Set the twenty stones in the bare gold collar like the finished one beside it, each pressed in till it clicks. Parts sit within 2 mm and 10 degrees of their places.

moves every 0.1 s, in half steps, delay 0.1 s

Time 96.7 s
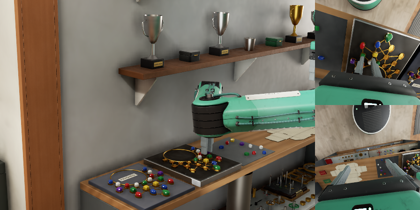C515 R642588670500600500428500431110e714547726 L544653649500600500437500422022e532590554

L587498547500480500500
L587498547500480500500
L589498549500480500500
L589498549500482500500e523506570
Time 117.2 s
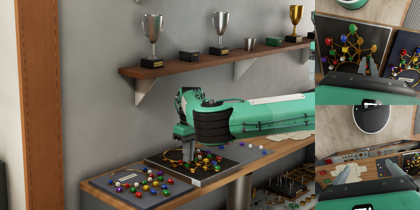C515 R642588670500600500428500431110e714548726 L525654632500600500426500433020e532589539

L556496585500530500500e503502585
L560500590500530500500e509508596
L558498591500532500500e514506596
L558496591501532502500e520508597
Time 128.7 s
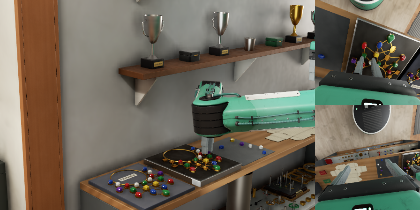C515 R642588670500600500428500431110e714547726 L543653651499600500439500420023e533591558

L549500586500488500500e525502594
L549498586501488502500
L549496586501490502500
L549498586500490500500
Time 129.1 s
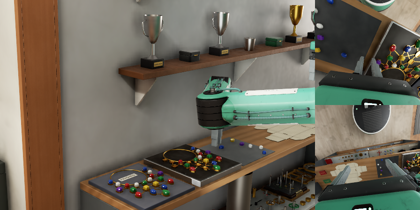C515 R642588670500600500428500431110e714547726 L554653670500600500447500416023e538592578

L548498584500490500500
L548498584503490500500
L548498584503490500500e555498584
L544504579500488500500e561496582
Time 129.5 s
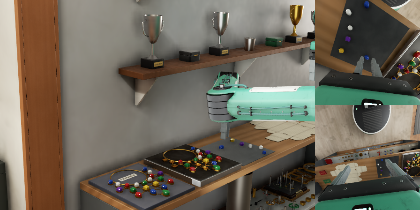C515 R642588670500600500428500431110e714547726 L564653689500600500453500412023e548593597

L541508575501488502500
L532508556501490502500
L522506536503492500500
L512502519
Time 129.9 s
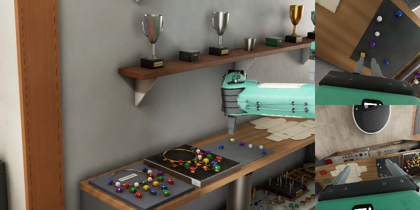C515 R642588670500600500428499431110e714547726 L573655706500600499461499408023e561593613

L504500505500498500500
hold
hold
hold
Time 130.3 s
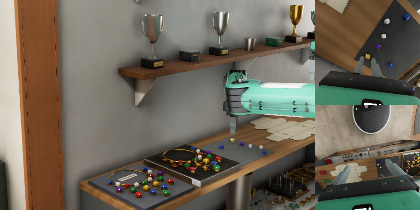C515 R642588670500600500428500431110e714547726 L575655709500600500463500407023e564593616

hold
hold
L499498496
L498498494
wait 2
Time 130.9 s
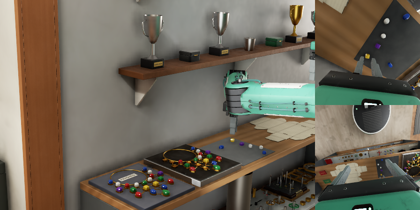C515 R642588670500600500428499431110e714547726 L575655708500600500463500407023e563593616

hold
L502514499
L500532500
L499534498
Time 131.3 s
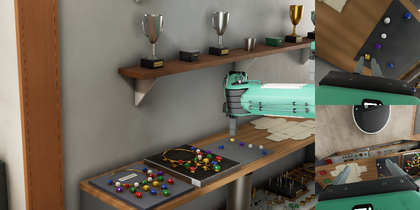C515 R642588670499600500428499431110e714547726 L575658708500600500463500407023e564594616

L498524497
L500512497
L500506497
hold
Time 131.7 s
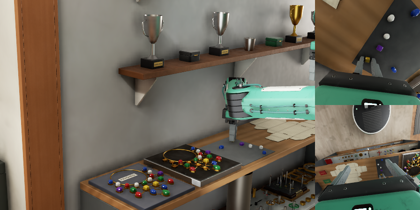C515 R642588670500600500428499431110e714547726 L575663709500600500463500407023e565597616

hold
L500498497502498499477
hold
L500498497500500500500
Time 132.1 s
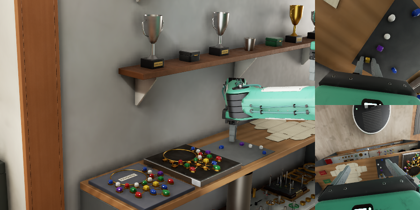C515 R642588670499600500428499431110e714547726 L574663709500600500464500407015e565598616

hold
hold
hold
L498482494
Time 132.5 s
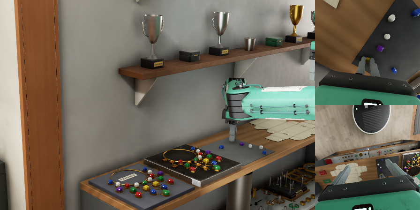C515 R642588670499600500428499431110e714547726 L575663709500600500464500407014e565598616

L497466490e489478496
L489456476500506500500
L480452460500510500500
L467462439500512500500
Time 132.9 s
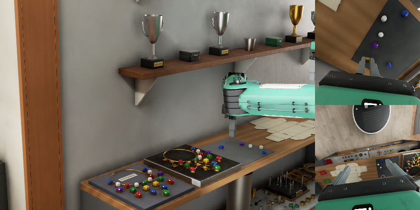C515 R642588670499600500428499431110e714547726 L573656705499600500461500408014e561594614

L459476421500512500500
L454488412500512500500
L452496411500512500500e446496418
L452498411499512498500
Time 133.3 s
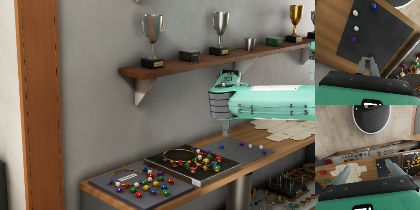C515 R642588670500600500428499431110e714547726 L564652688499600501453500412014e548592598

L454498412499512498500
L453500410500512500500
L453498410500512500500
L454498412497512500500e474494417
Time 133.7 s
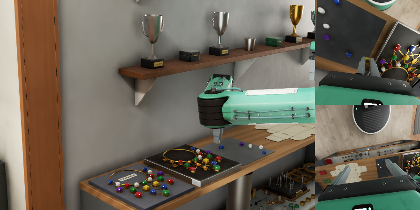C515 R642588670500600500428499431110e714547726 L553652669500600501445501417014e538592579

L454498412497512500500e478488420
L454498412500512500500
L454500412500512500500
L456502418500512500500
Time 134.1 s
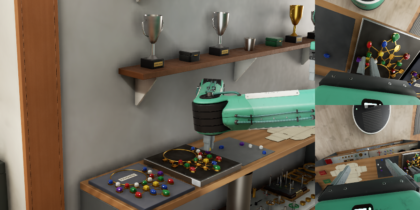C515 R642588670500600500428500431110e714547726 L542652650500600501437501422014e533590559

L460506423500512500500
L470506440498512501500
L479502458498510501500
L489500478500506500500
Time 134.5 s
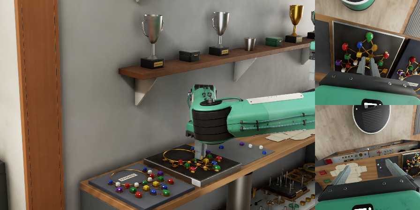C515 R642588670500600500428500431110e714547726 L534653635500600501430500429014e532590542

L496500491
hold
hold
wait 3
L504496502
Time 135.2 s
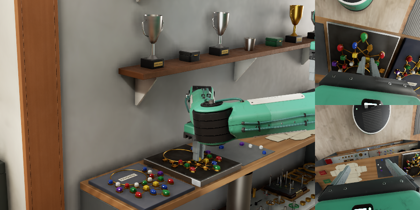C515 R642588670500600500428500431110e714547726 L533653633500600501429500430014e532590539

L505496504
hold
hold
hold
L500508497e500498503
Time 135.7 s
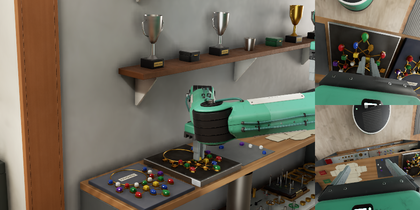C515 R642588670500600500428500431110e714547726 L533653633500600501429500430014e532590539

L500516497
L502516499
L502514499
L502508499
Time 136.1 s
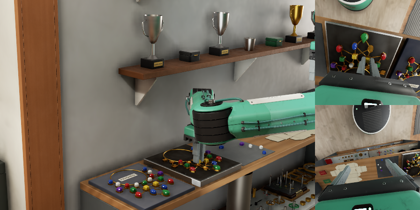C515 R642588670500600500428500431110e714547726 L533656633500600501429500430014e532590540

L502502499500500500510
L502498499500500500506
L502498499
hold
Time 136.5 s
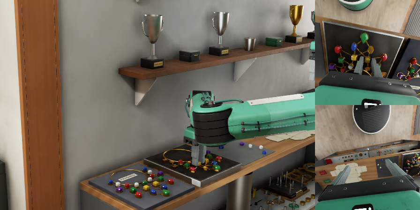C515 R642588670500600500428500431110e714547726 L533658633500600501429501430021e532591540

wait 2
L502494499
L502486499
L503480500
L503484500
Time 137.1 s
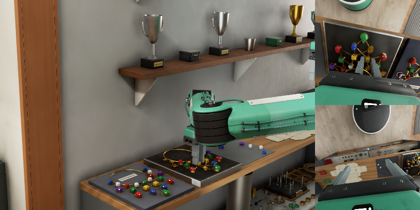C515 R642588670500600500428500431110e714547726 L533656633500600501429501430020e532590539

hold
L502496499
L502498499500500500480
hold
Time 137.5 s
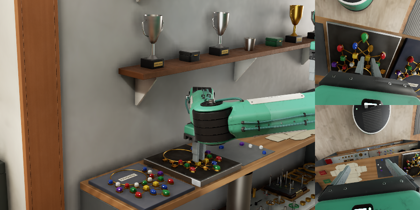C515 R642588670500600500428500431110e714547726 L533654633500600501429501430020e532590539

hold
hold
hold
L502502499
L502508499
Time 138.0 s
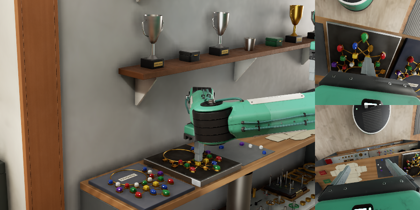C515 R642588670500600500428500431110e714547726 L533655633500600501429501430000e532590539

L502512499
L502512499
L502516499
L502520499
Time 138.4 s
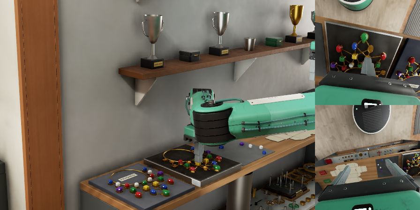C515 R642588670499600500428500431110e714547726 L533656633500600501429501430000e532590539

hold
hold
L502508499
L502498499
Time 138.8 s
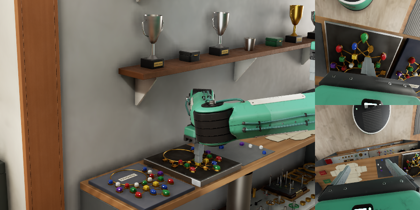C515 R642588670499600500428500431110e714548726 L533656633500600501429500430000e532591540

L502490499
L507482502500500500522
L524482519
L543486541e499496546
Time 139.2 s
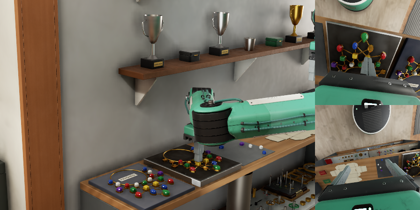C515 R642588670500600500428500431110e714548726 L533654633500600500429500430010e532590540

L558492561e501500569
L571496575e505506581
L574498577e510508587
L574498577
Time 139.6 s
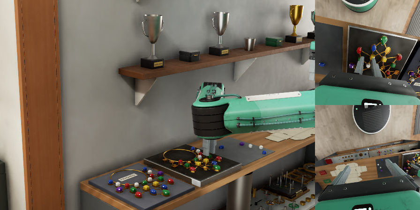C515 R642588670500600500428500431110e714547726 L545653646500600500429500430022e532590553

L574498577
L574498577
L573498575501502502500
L573500575e534502589
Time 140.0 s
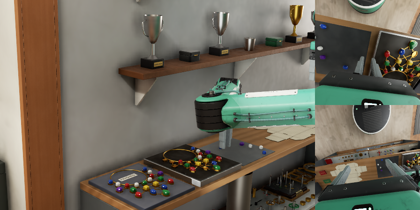C515 R642588670500600500428500431110e714547726 L561653663500600500429500430022e536592573

L573498575e540500590
L573498575e544504587
L570504570e548508581
L563508565e549508573
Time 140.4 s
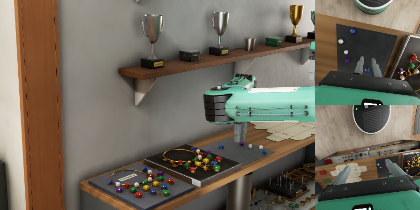C515 R642588670500600500428500431110e714547726 L578653680499600500428500430022e545593593

L550508550
L535506534
L518504517
L506500505
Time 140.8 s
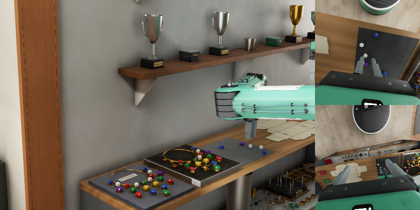C515 R642588670500600500428499431110e714547726 L589655692499600500428499430022e554594605

hold
hold
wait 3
L499498496
L498498494
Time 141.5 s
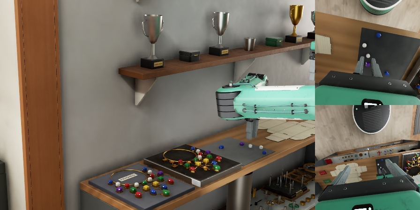C515 R642588670500600500428499431110e714547726 L590655693499600501428500430022e555595606

hold
hold
hold
L500516500
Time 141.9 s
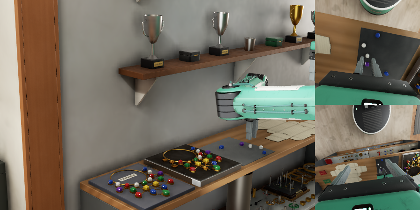C515 R642588670500600500428499431110e714547726 L590655693499600501428500430022e555595606

L500532500
L500534497
L500524497
L500514497
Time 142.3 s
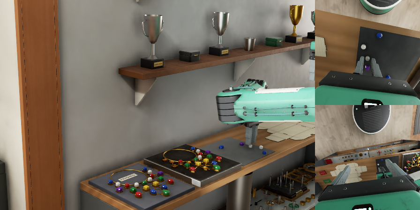C515 R642588670500600500428499431110e714547726 L590662693499600500428500430022e555598606

L500506497
hold
hold
L499498498500500500478
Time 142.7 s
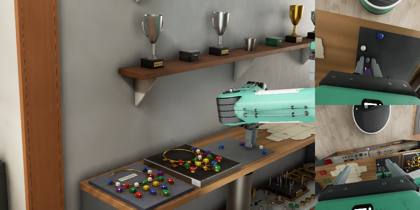C515 R642588670500600500428499431110e714547726 L590663693499600500428500430022e556599606

hold
hold
hold
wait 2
L499482496
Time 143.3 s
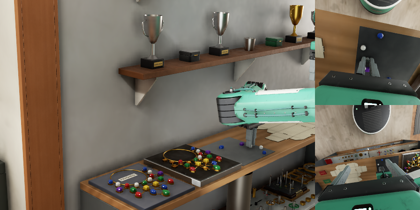C515 R642588670500600500428499431110e714547726 L590663693499600500428500430013e556599606

L494464492
L478452481e480474483
L462452469e469470468
L435464453e460482450
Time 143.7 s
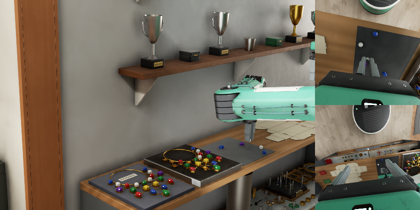C515 R642588670499600500428499431110e714547726 L586655690499600501428500430013e553595604

L419480441e454490432
L412492436e456492428
L409496435e461494427
L412498436e465494426
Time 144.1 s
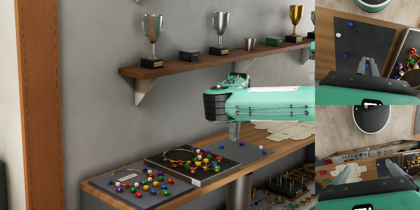C515 R642588670500600500428499431110e714547726 L568652678500600501428500430013e543592590

L412498436
L412498436
L412498436
L411498434
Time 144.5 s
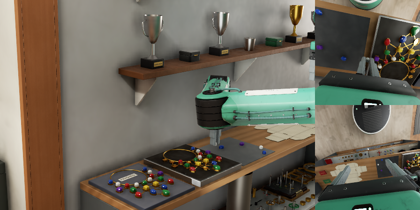C515 R642588670500600500428500431110e714547726 L548652664500600501428500430013e536591573

L413498437e486492441
L412498436e488490444
L413498437500500500500e491492447
L416502440
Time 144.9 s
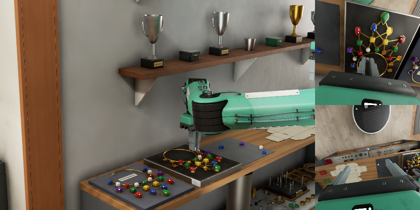C515 R642588670500600500428500431110e714547726 L528652650500600500428500430013e533589558

L424504444
L442506456
L459504468
L478500484
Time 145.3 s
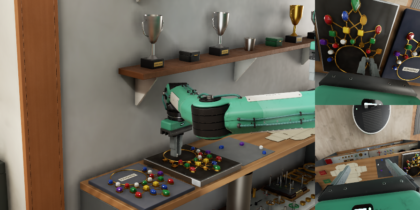C515 R642588670500600500428500431110e714548726 L513653639500600501428500430013e531589548

L492498493
hold
hold
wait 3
L504498502
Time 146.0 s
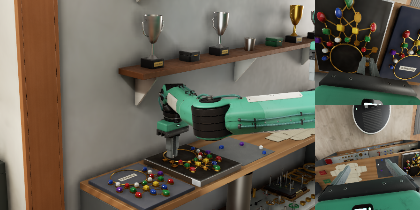C515 R642588670500600500428500431110e714548726 L510653638500600500428500430013e531589547

hold
hold
hold
L503506498
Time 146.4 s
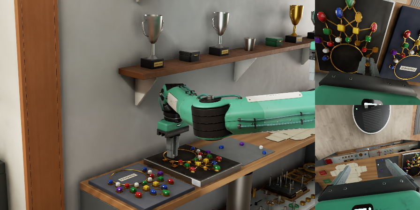C515 R642588670500600500428500431110e714548726 L511653638500600500428500430013e531589547

L503516498
L502518499
L502512499
L502506499
